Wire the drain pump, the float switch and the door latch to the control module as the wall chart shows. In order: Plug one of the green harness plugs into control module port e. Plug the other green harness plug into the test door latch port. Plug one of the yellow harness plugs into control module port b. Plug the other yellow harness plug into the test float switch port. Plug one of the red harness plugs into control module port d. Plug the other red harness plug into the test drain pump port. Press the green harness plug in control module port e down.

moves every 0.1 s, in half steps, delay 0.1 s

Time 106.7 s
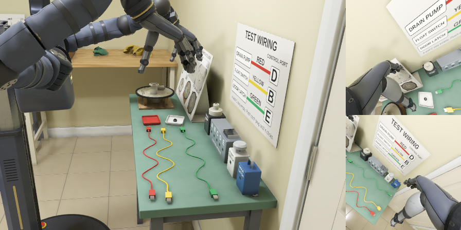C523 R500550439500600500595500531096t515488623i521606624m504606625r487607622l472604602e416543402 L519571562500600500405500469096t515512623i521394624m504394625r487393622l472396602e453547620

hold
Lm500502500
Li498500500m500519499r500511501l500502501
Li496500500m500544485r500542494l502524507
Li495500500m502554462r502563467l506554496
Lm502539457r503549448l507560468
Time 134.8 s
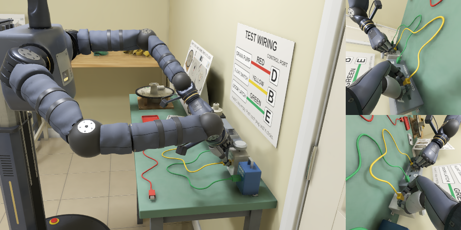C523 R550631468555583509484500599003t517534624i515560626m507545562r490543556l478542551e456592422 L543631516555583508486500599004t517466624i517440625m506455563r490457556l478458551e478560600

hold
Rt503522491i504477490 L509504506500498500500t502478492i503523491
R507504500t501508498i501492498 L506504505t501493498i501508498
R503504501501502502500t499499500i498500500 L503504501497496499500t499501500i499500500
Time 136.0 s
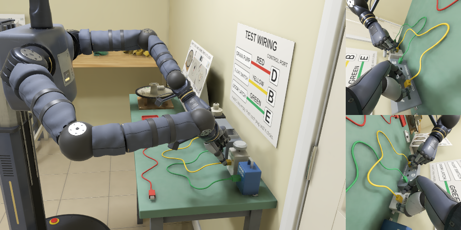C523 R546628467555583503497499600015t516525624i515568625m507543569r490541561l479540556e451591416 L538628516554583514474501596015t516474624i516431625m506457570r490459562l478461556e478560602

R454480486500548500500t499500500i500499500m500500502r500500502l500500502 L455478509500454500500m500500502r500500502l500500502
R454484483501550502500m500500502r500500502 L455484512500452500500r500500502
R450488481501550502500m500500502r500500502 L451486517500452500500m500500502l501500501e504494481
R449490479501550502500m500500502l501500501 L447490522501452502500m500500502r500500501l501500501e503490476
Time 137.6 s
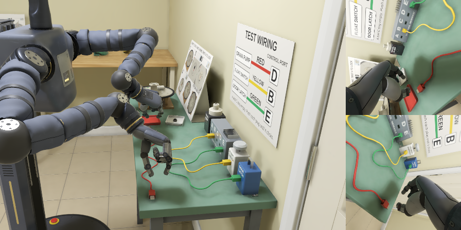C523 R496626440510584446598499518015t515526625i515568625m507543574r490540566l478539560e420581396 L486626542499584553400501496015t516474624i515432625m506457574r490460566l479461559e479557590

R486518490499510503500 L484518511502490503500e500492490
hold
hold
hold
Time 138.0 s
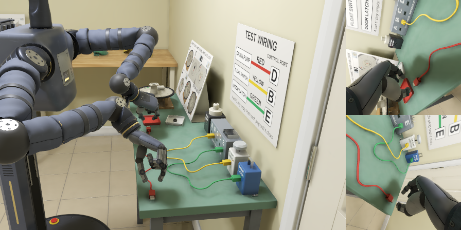C523 R494629438506584446599500511015t515526625i515568625m507543574r490540566l478539560e419581396 L483629544494584554401500490015t516474624i515432625m506457574r490460566l479461559e479556587

R497518499 L500518500e499494488
R496536498 L502534499e498492477
R496544498 L502540499e500504483
R499540498 L502538499e501518487
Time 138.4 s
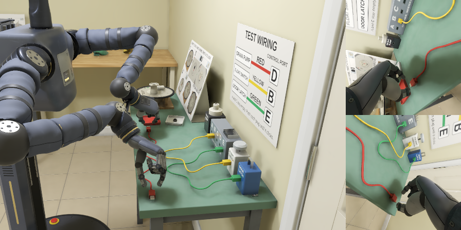C523 R493634438506584446599500511015t515526625i515568625m507543574r490540566l478539560e419582396 L483634544494584554401500490015t516474624i515432625m506457574r490460566l479461559e479555585

R500532500 L501532502
R501520502 L501522502
R498512501 L500512500
hold
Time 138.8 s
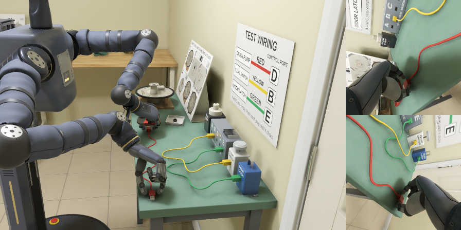C523 R493640438506584446599500511015t515526625i515568625m507543574r490540566l478539560e419585397 L484640544494584554401500490015t516474624i515432625m506457574r490460566l479461559e479558583

hold
hold
Rt500505500i500496500 Lt500498501i500504500
R500498500 Lt499497500i500505500
Rt500506500i500495500 Lt499496500i500505500
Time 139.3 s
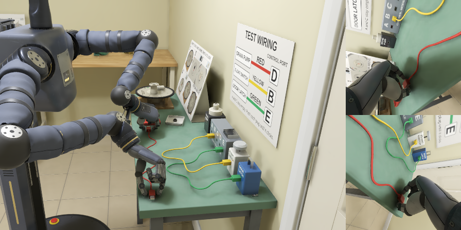C523 R493640438506584446599500511012t514528625i515566625m507543574r490540566l478539560e419585397 L483640544494584554401500490013t515473624i515434625m506457574r490460566l479461559e479559583

Rt500505500i500495500 Lt500495500i501505500
Rt500505500i500495500 Li500505500
Rt500501499i500498499 Lt500496500i500505500
Rt501506498i501494498m500500499r500500499l501500499 Lt500498499i500503499
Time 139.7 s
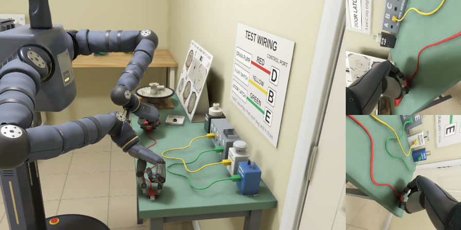C523 R493640438506584446599500511005t515532625i515562626m507543574r490540566l478539560e419585397 L483640544494584554401500490007t515469625i515439626m506457574r490460566l479461559e479559583

Rt502512496i502489496m500500497r500500497l501500497 Lt501492498i502508497m500500498r500500498l500499499
Rt502515495i502487495 Lt501487496i502513495m500500497r500500497l501500497
Ri502487496m500500497r500500497l501500497 Lt501486495i502513495m500500497r500500497l501499497
R501496502m500500497r500500497l501501497 L500498500t502485495m500500497r500500497
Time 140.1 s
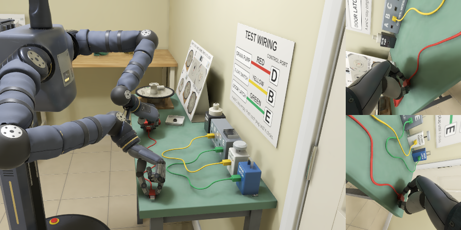C523 R493640438506584446599500511004t515533624i515561625m507543571r490540563l479539557e419585397 L484640544494584554401500490005t515468624i516440625m506456572r490460563l479461557e479559583

R504478509500498500500t501513496m500500497r500500497 L503484501500504500500i502513496m500500497r500500497l501499498
R511458519500492500500m500500497r500500497l500500498 L510466500500508500500t501486496m500500497l500500498
R523448540500478500500i502486495m500500497r500500497l500500498 L524458500500520500500m500500497r500500497l500500498
R534448559500464500500 L536458499500534500500
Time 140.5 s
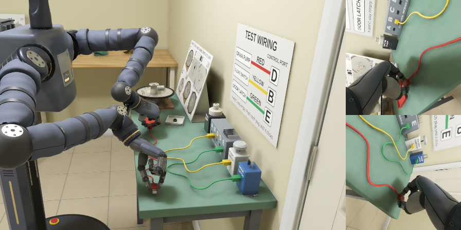C523 R495634440508584446599500515004t515534624i515562625m507544567r491540560l479539554e420585397 L485635544497584554400500494005t515468624i516440625m506456568r490460560l479460555e479556584

R541458574500456500500m500500497r500501498l500501498 L543466499500542500500m500500497r500499497l500499498
R546466577500454500500e539506514 L548474499500544500500
R548474576502454499500e542504519 L550480499499544498500m500500497l500499498e493484553
R548480576502454499500i502487496m499501499r499501499l500501499 L550484499499544498500e492496559
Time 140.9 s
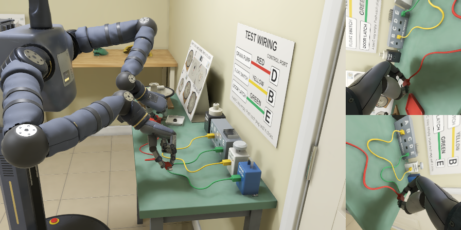C523 R504626456525584451589501546004t515534624i515561625m507544564r491541557l479540552e427586400 L496628543513584553403500525005t515468624i516440625m507456565r490459557l478459552e477547592

R547488575500452500500 L547488501498544501500m500499498r500499499l500499499
R546490570500452500500 L548490503498544501500
R544494567502454499500m500501499r500502499l500501500 L547494501499544498500
R543496563502454499500 L544498501499544498500
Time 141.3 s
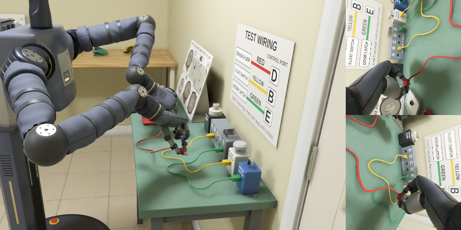C523 R515623472540584462568501574004t515534624i515561625m506545563r490542556l478541551e436587404 L507626543529584546416499555005t515468624i516440625m507455563r490458556l478458551e475545604

R543500558503454501500 L543500502500544500500
R542504554503454501500 L544500504498544501500e482490544
R540508548500452500500 L542502505497544499500
R538508542500452500500 L539506504497544499500
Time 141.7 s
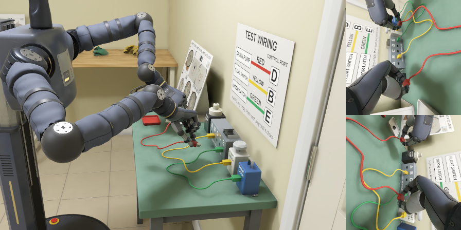C523 R525623485550584479539500592005t515534624i515561625m506545562r490543556l478542551e444588410 L517626543543584534438499579005t515468624i516440625m507455563r490458556l478458551e472544614

R538512537500454500500 L538508505500544500500
R537514533502454499500 L538508505500544500500
R534518525502452499500 L535512505498544501500
R532522519500456500500 L533514506498542501500
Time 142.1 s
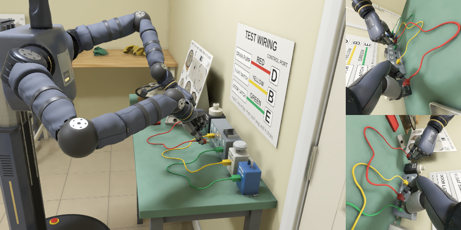C523 R533626494554584497505500600005t515534624i515561625m506545562r490543556l478542551e451588415 L525628544551584518467499594005t515468624i516440625m507455563r490458556l478458551e469543620

R532524514500468500500 L532516504498528501500
R528524510502484499500 L527514503497514499500
R515516504502494499500 L516510501
L504502502500502500500
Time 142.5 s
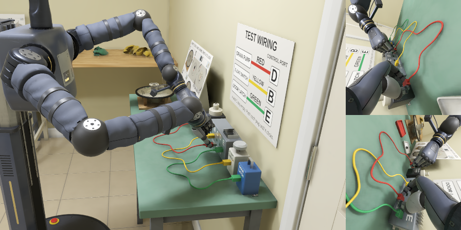C523 R539631497553584508486499599005t515534624i515561625m506545562r490543556l478542551e456591422 L531631544554584508485500599005t515468624i516440625m507455563r490458556l478458551e469542618

hold
hold
hold
hold
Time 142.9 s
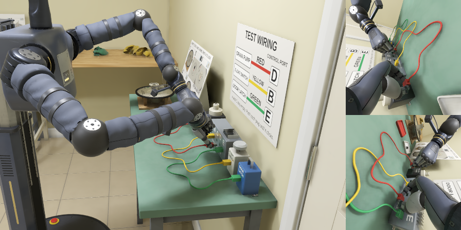C523 R539631497554584508485499599005t515534624i515561625m506545562r490543556l478542551e457591423 L532631544554584508485500599005t515468624i516440625m507455563r490458556l478458551e469541618

R506500501 L507502500498496504500
R511500502500498500500 L513502498495494506500
R514500503 L515500497
R513500501 L513500501
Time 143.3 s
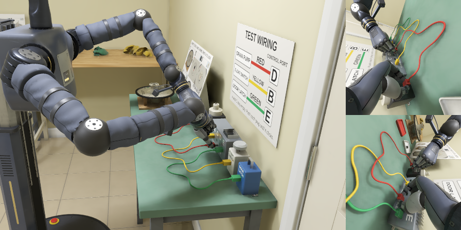C523 R541631497554584509485499599005t515534624i515561625m506545562r490543556l478542551e457592424 L534631544551586507483502598005t515468624i516440625m507455563r490458556l478458551e470541616

R510500500 L509500503
R508498502 L508500502
R510500500 L509500503
R513502501499498498500 L513500505501502502500
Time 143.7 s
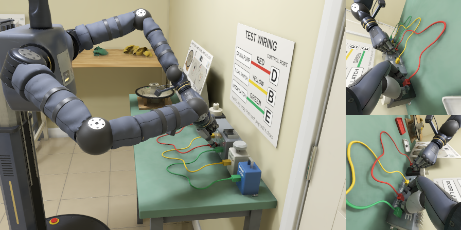C523 R543631498554584509484499599005t515534624i515561625m506545562r490543556l478542551e459592426 L535631544551586507483502598005t515468624i516440625m507455563r490458556l478458551e470540615

R512502499
hold
hold
hold
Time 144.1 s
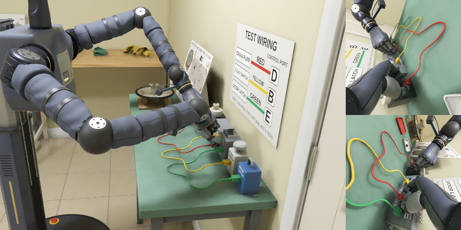C523 R544631498554584509483500599005t516534624i515561625m506545562r490543556l478542551e459592427 L536631545550586507484502599005t516468624i516440625m507455563r490458556l478458551e471538612

R507502500t500516495i503483494m500500501 L509502503502500499500t501483495i503517494r499499500
R512502499498500501500t501525490i505474489r500500501 L513504505502502499500t502474490i505526488m500500501
R516504499497496499500t502528488i506471487 L517506507503504501500t503471488i506529486
R520504498496494498500t502528488i506471486r499500500 L520506511503504501500i506530485
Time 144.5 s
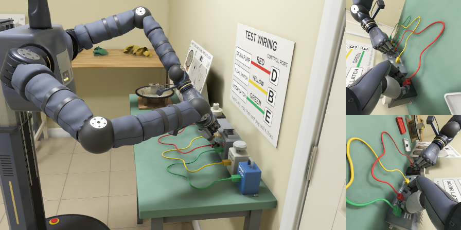C523 R544631498553584509483500598004t516534624i515561625m506545563r490543556l478542551e460592427 L537631545551586507485501599005t516467624i516440625m507455563r490457556l478458551e471538612

R524504496496494498500 L524504510504504499500m500500499
R527506496496496498500r500500499 L526506513504506499500e504500488
R528506495497498499500 L529508517504504499500e503506498
R530508494497498499500t501528487 L529510517504502499500t500471488r500500499e504510499
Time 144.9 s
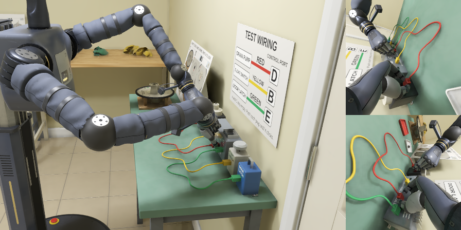C523 R545631497554584510478503597003t517535624i515561625m506545563r490543556l478542551e462591429 L537631545551586506490499600004t518467624i516440625m507455563r490457556l478458551e471536607

R525508495 L530510516e503508498
R524508496496500498500 L532508514502498499500e503508498
R525508497 Le503506498
L526510513502500499500
